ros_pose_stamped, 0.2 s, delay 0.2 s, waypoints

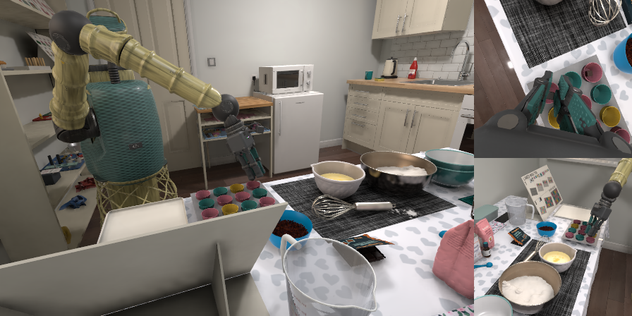R 799 238 82, 35 22 -91, 55 -84 0, 14. Base. Camera 1374 -229 424, -77 53 -37, 58 81 -5
pose: {position: {x: 0.7992, y: 0.2377, z: 0.0819}, orientation: {x: -0.937, y: -0.279, z: -0.203, w: 0.059}}
gripper: {position: 0.0143}
base: {forward: 0.0000, left: 0.0000, turn_left: 0.000}

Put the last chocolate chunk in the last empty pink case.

pose: {position: {x: 0.8002, y: 0.2393, z: 0.0679}, orientation: {x: -0.938, y: -0.273, z: -0.204, w: 0.058}}
gripper: {position: 0.0114}
base: {forward: 0.0000, left: 0.0001, turn_left: 0.000}
